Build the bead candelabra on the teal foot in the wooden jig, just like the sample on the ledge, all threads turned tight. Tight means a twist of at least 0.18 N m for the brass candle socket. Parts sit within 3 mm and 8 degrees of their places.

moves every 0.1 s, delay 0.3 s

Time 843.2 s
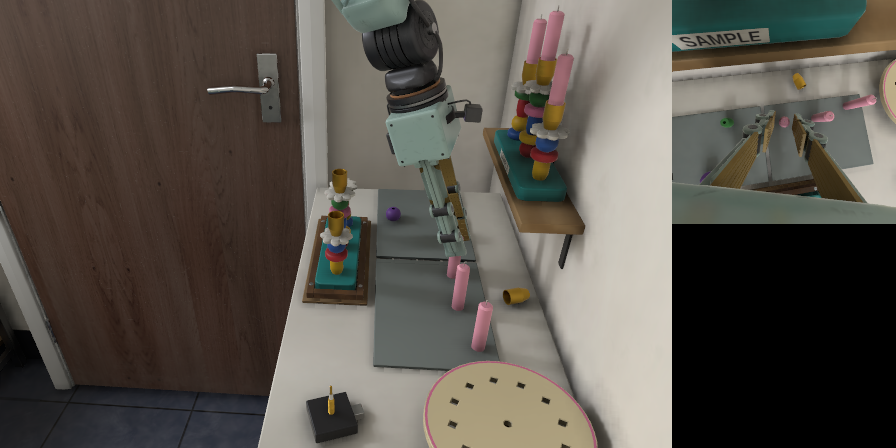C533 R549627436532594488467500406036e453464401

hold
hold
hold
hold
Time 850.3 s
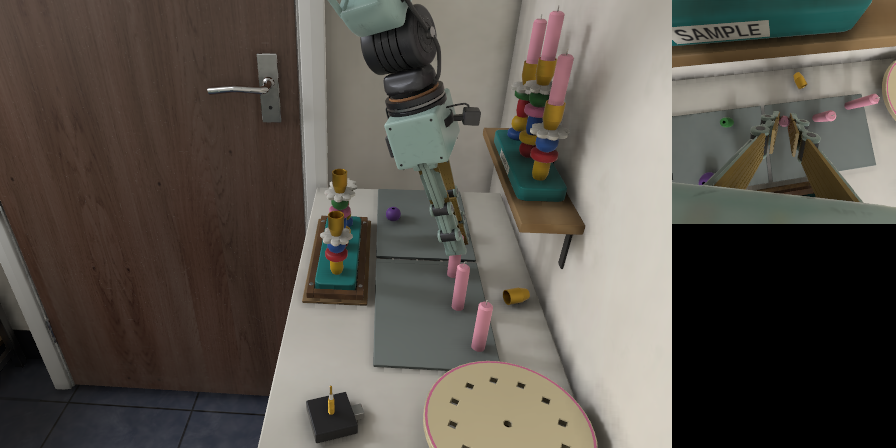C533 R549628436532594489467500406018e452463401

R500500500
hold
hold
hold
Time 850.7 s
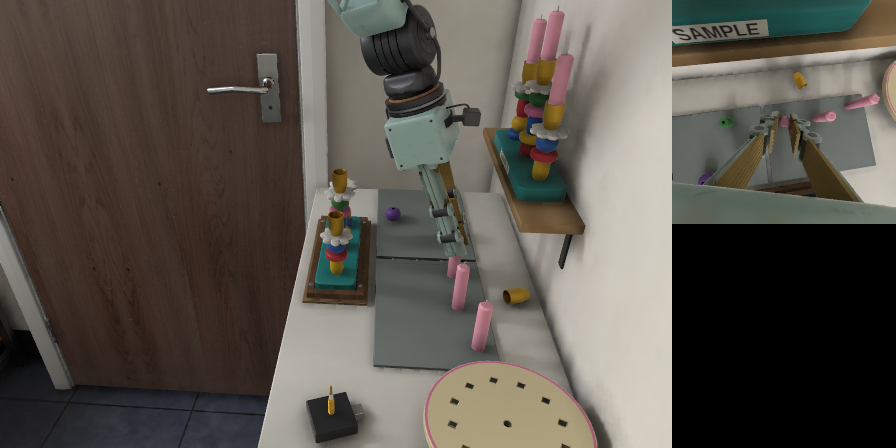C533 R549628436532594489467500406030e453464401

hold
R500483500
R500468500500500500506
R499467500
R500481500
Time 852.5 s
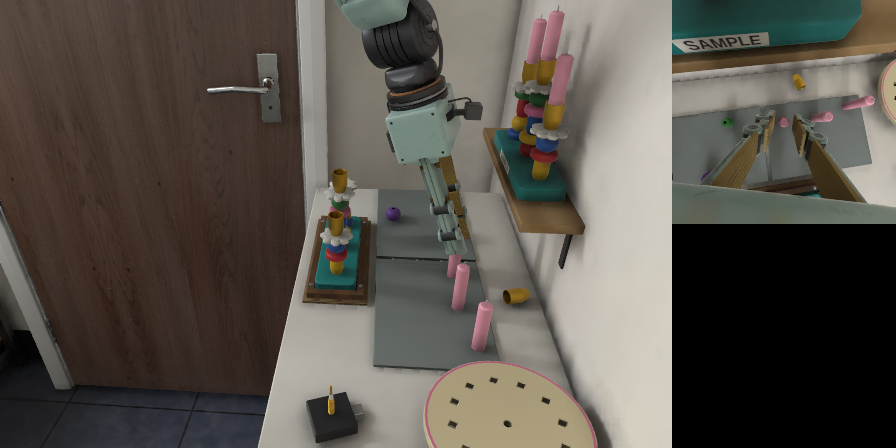C533 R549627436532594489467500406036e452463401

R499499499500500500478
hold
R500500500
hold
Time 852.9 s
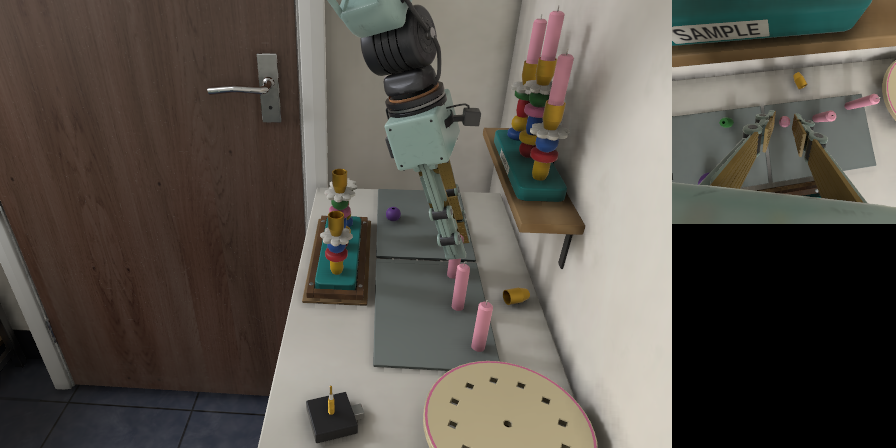C533 R549628436532594489467500406034e453464401

hold
hold
R500501500500500500493
R500501500500500500504
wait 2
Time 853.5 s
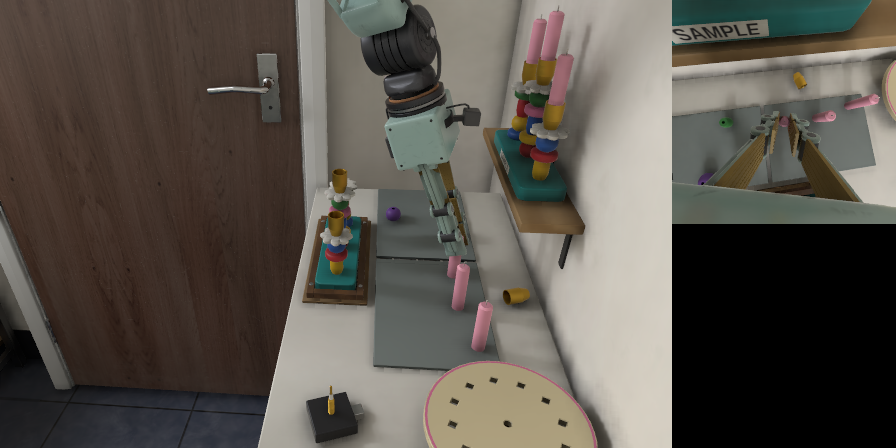C533 R549628436532594488467500406018e453464401

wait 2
R500491500
R500484500
R500490500
R500504500
R501512500
R500509500
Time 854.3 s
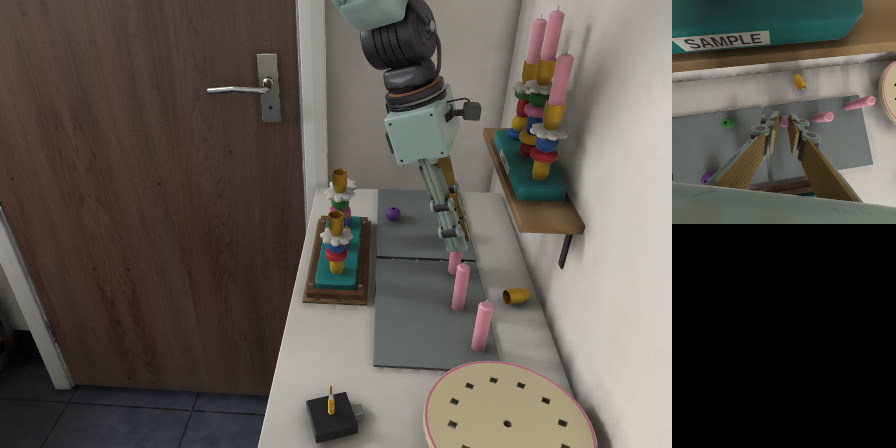C533 R549623436533594489467500406018e451461401

R500506500
hold
hold
R500500500500500500511
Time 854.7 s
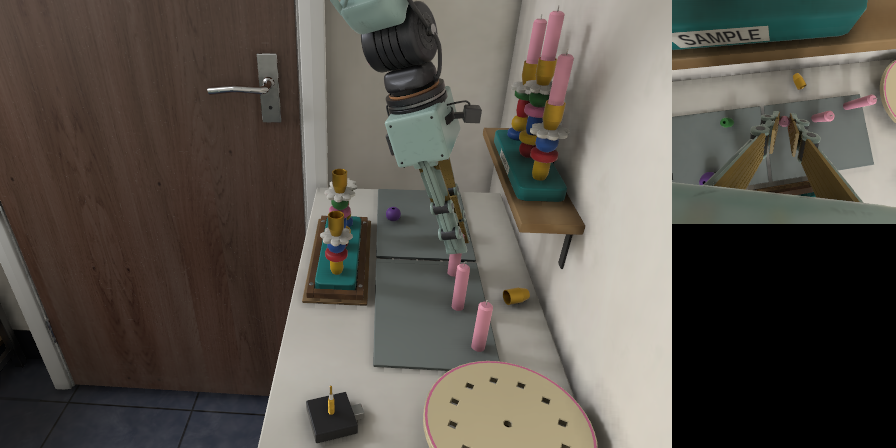C533 R549628436532594488467500406018e453464401

hold
hold
hold
hold
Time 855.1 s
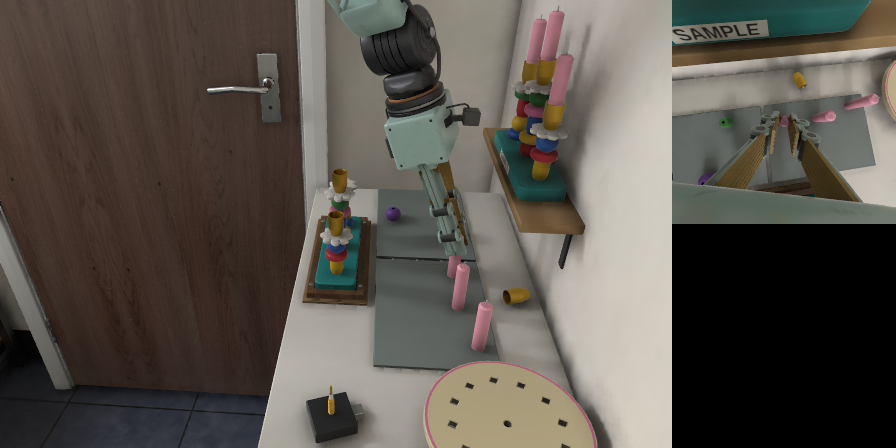C533 R549628436532594488467500406022e452464401

hold
hold
hold
hold
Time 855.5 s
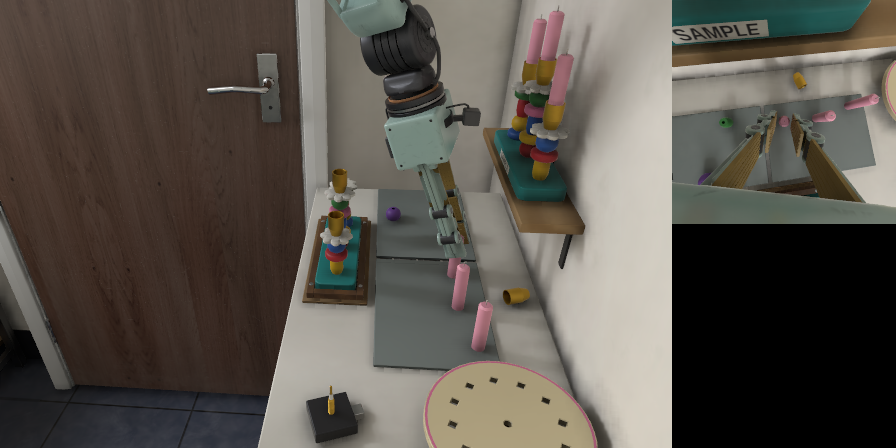C533 R549628436532594488467500406030e452464401

R500483500
R500468500500500500506
R499467500
R500481501
R501493500
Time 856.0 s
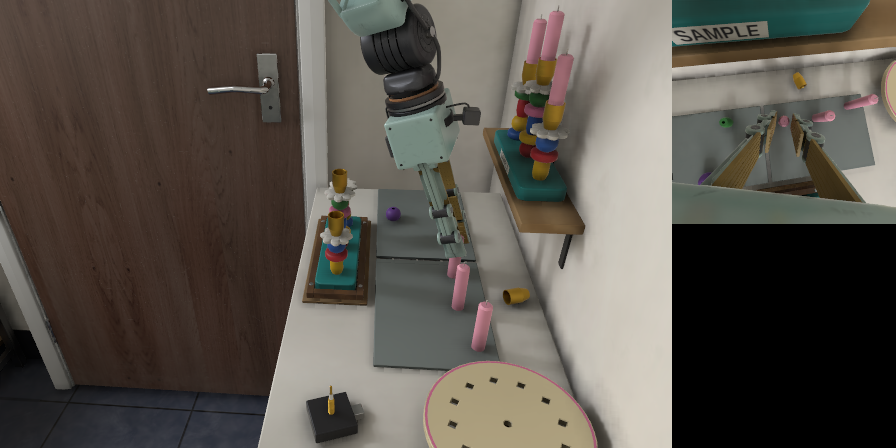C533 R549623436533594488467500406030e450459400

hold
hold
hold
hold
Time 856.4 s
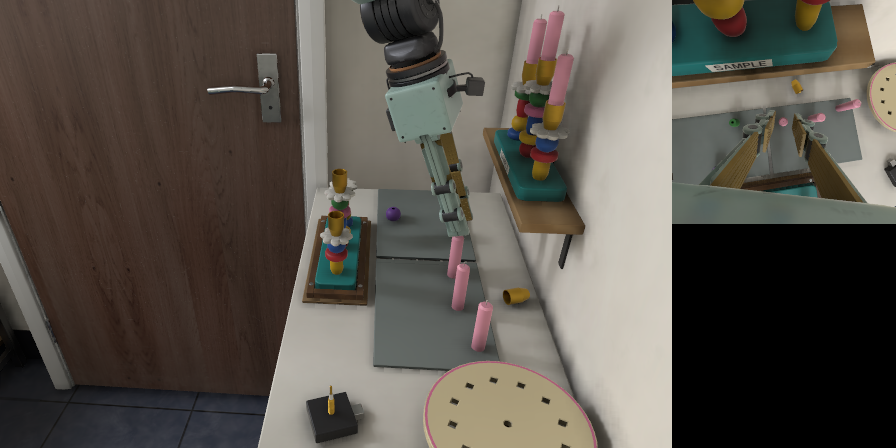C533 R549616436532594489467500406036e449456399

hold
R500516500
R500530500
R500533500
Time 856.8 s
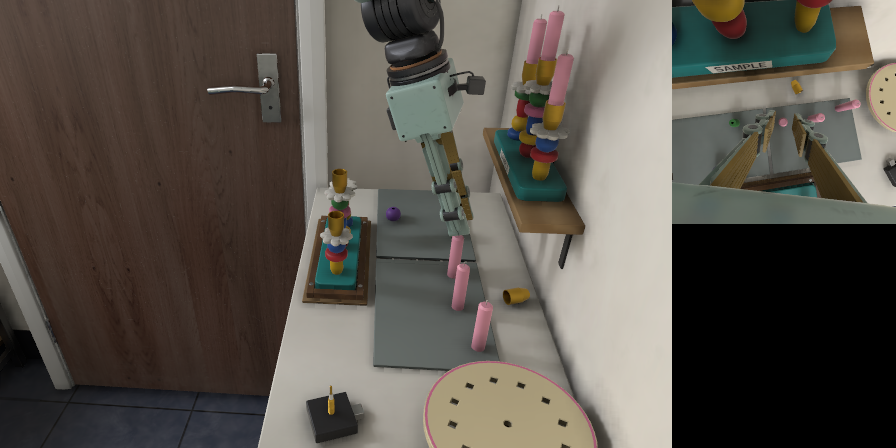C533 R549616436532594488467500406036e449456399

R499522500
R500509500
R500504500
hold
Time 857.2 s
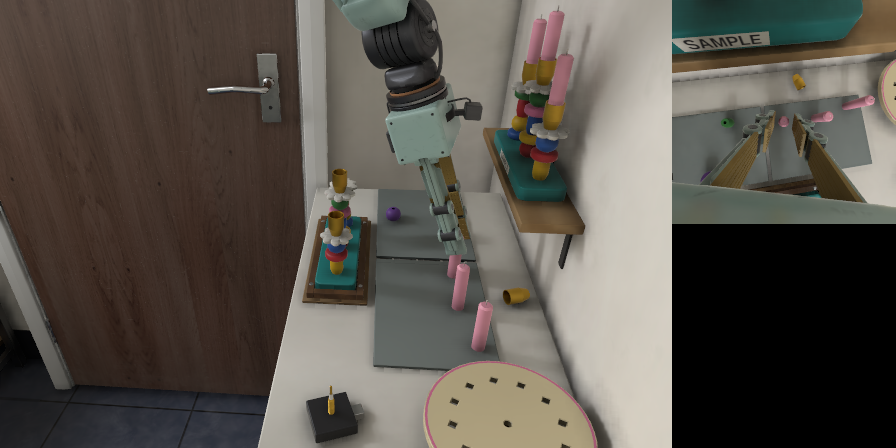C533 R549627436532594488467500406036e452463401

R500500500500500500478
R500501500
hold
hold
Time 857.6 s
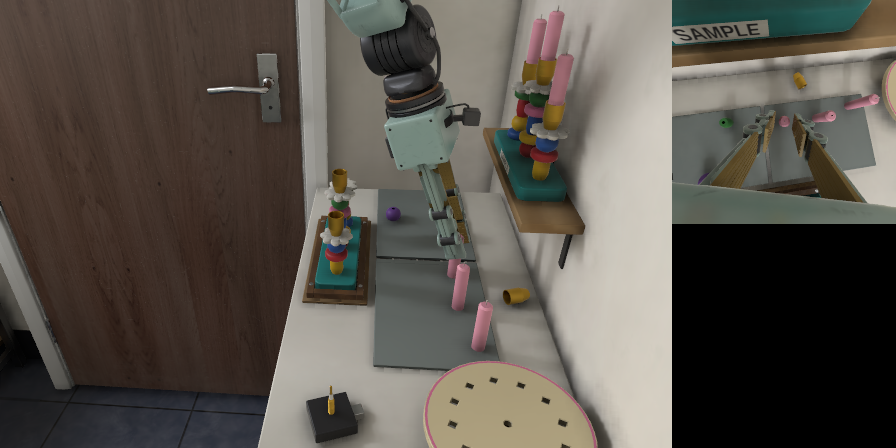C533 R549628436532594488467500406036e453464401

hold
hold
hold
R500500500500500500493
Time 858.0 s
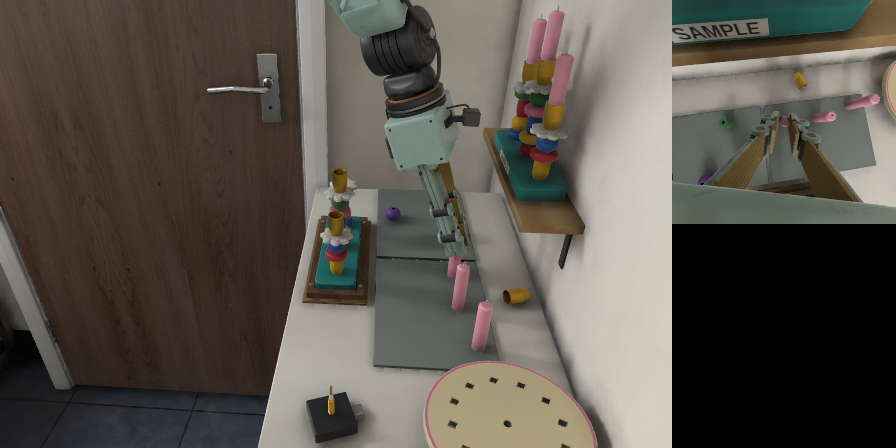C533 R549628436532594488467500406018e453464402

R500500500500500500504
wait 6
R500491500
R500484500
R499490500
R500504500
R501511500
R500510500
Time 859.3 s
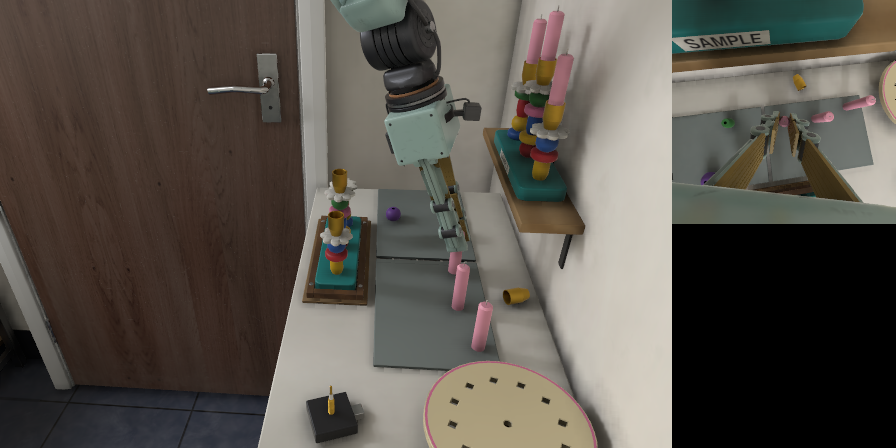C533 R549624436533594489467500406018e451461401

R500506500501500500500
R500503500
hold
hold
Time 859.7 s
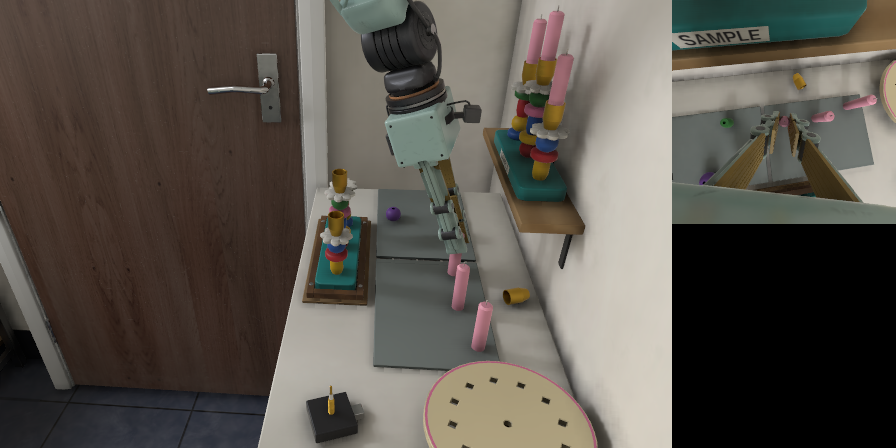C533 R549628436532594488467500406018e453464401

R500500500500500500511
R500500500
hold
hold
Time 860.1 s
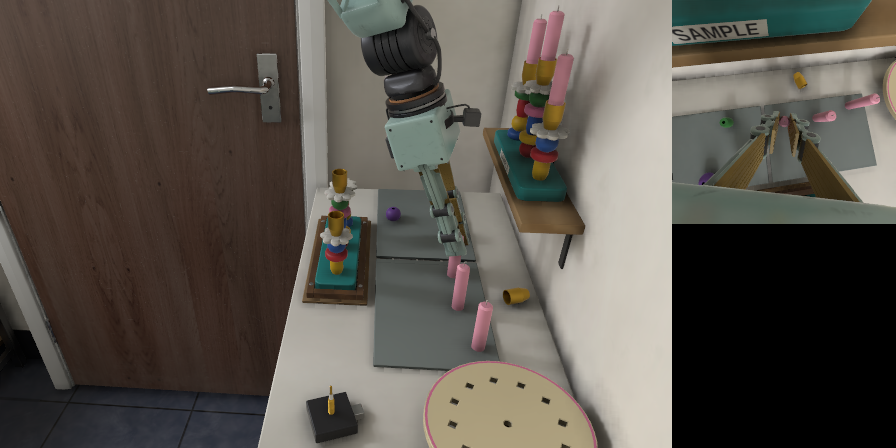C533 R549628436532594489467500406019e453464401

hold
hold
R500483500
R500467500500500500506
R499466500
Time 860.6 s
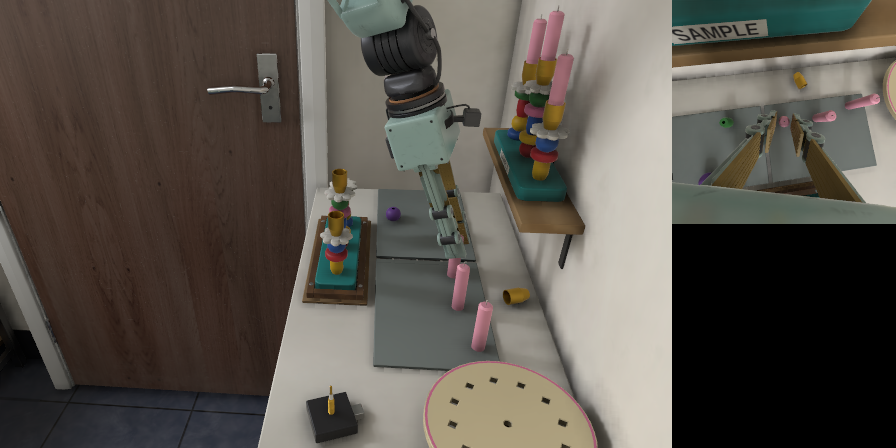C533 R549628436532594489467500406030e453464401

R500481500
R500494500
hold
hold
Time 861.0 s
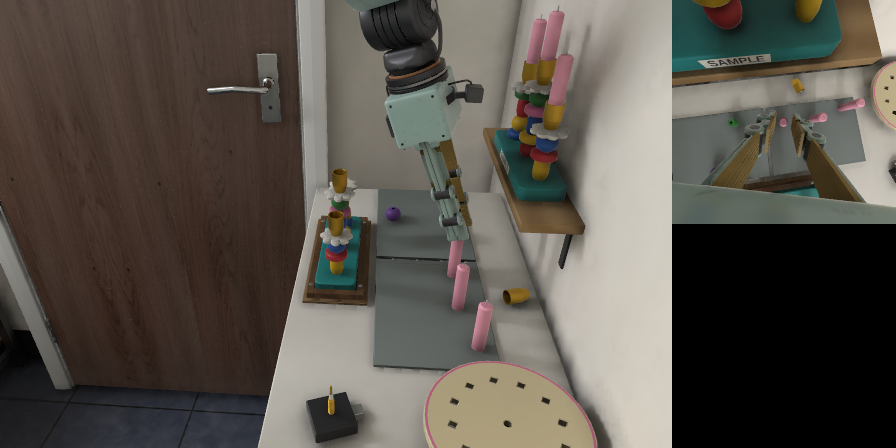C533 R549617436533594489467501406036e449456399

hold
R500499500
hold
hold
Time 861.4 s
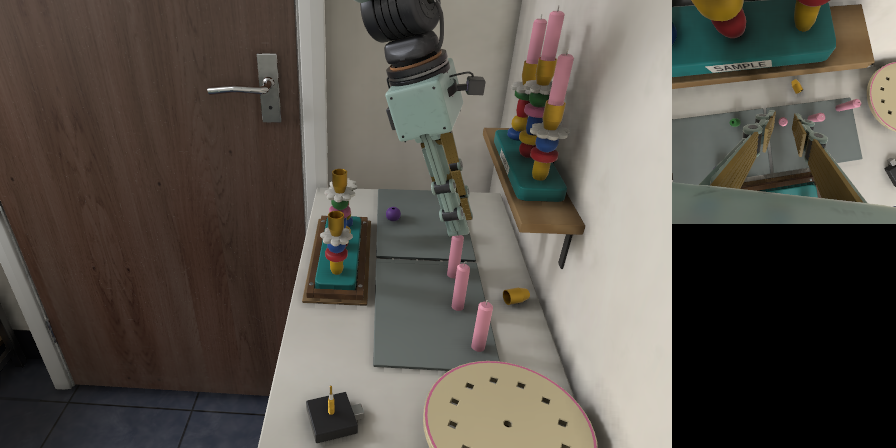C533 R549616436532594489467500406036e449456399

hold
R501516500
R501530500
R501533500
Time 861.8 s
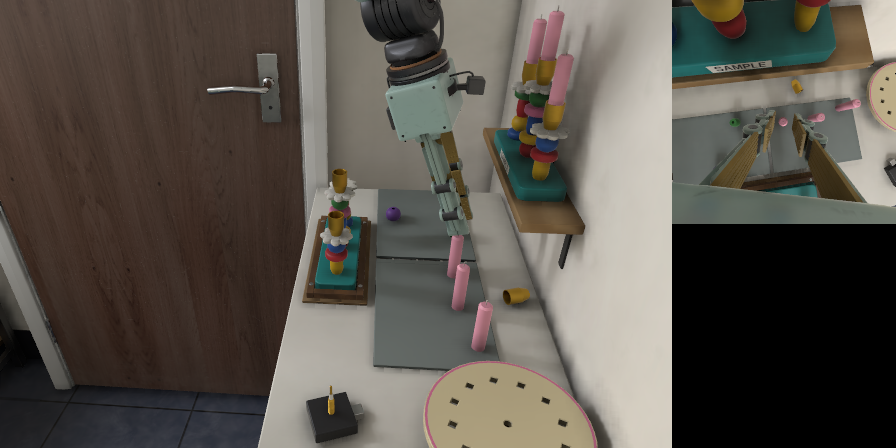C533 R549616436532594489467500406036e449456399

R499522500
R500510500
R500505500500500500500
hold
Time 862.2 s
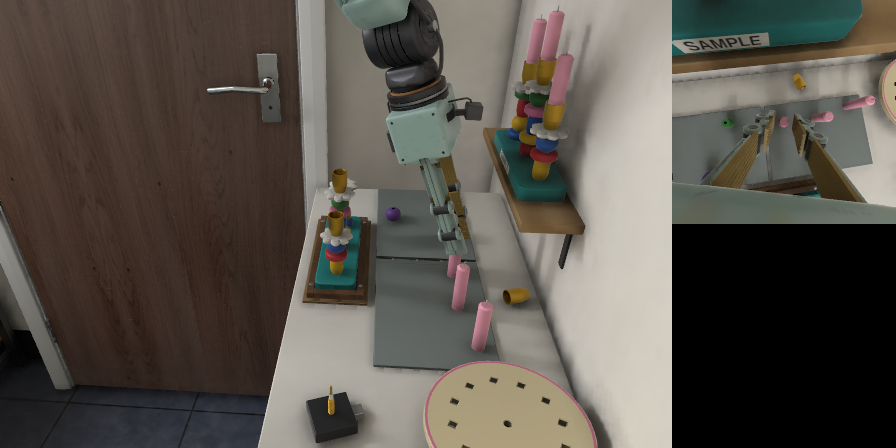C533 R549627436532594489467500406036e452463401

R499499500500500500478
R500500500
hold
hold
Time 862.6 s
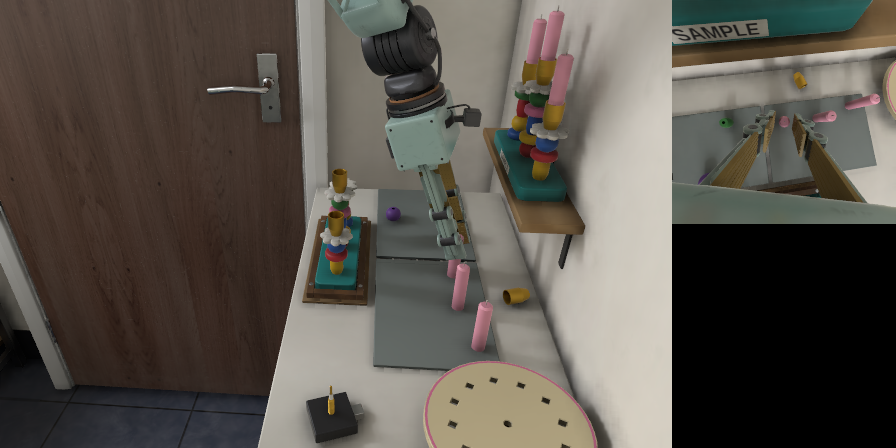C533 R549628436532594489467500406036e453464401

hold
hold
hold
R500500500500500500493
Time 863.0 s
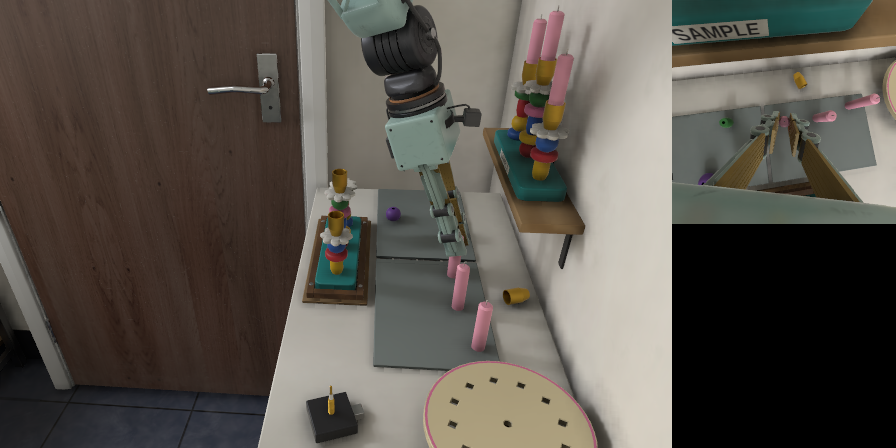C533 R549628436532594489467500406018e453464401

R500500500500500500504
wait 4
R500491500
R500484500
R499490500
R500504500
R501512500
R501510500
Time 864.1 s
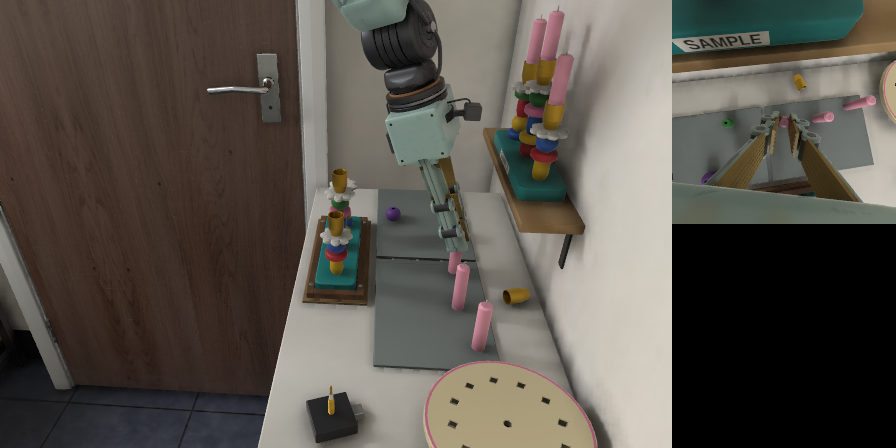C533 R549624436532594489467500406018e451461400

R500506500
hold
hold
hold
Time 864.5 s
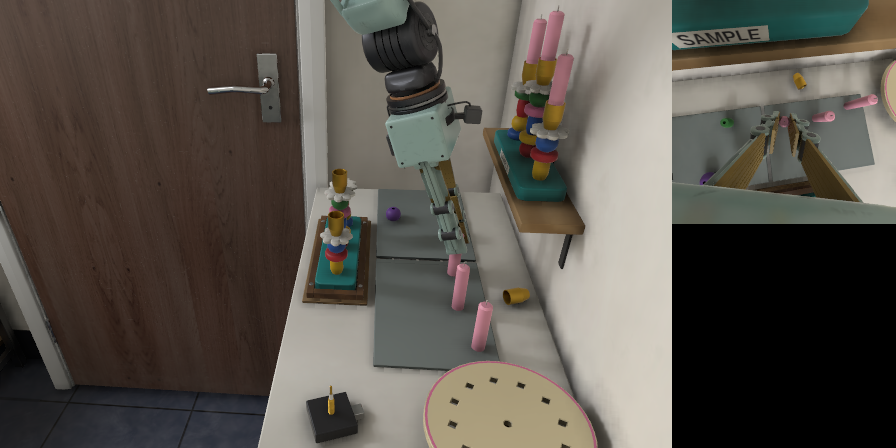C533 R549628436532594489467500406018e453464401

R500500500500500500511
R500500500
hold
hold
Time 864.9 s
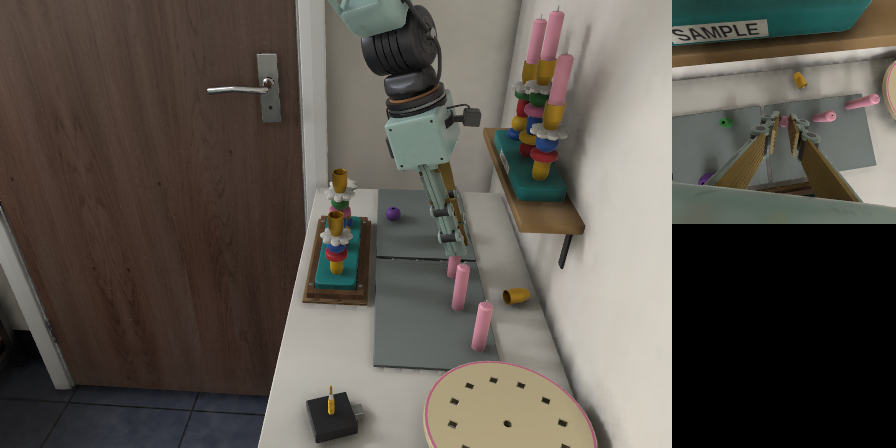C533 R549628436532594489467500406018e453464401

hold
hold
R500483500
R500467500500500500506
R499466500
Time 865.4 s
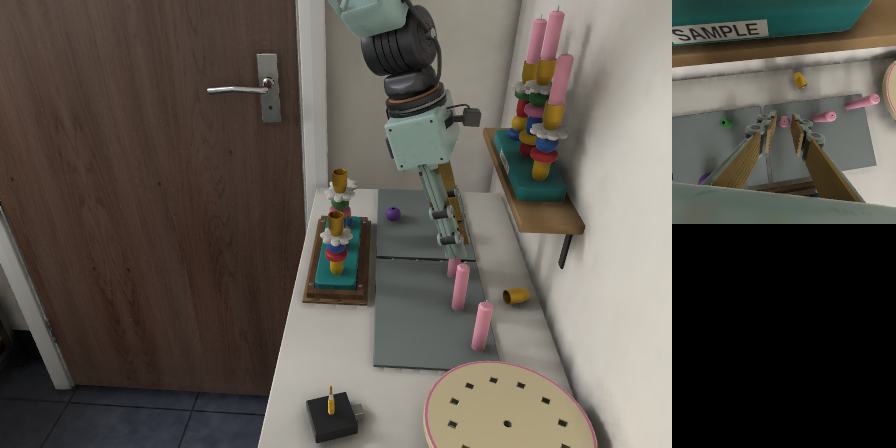C533 R549628436532594489467500406030e453464401

R500481500
R500494500
hold
hold
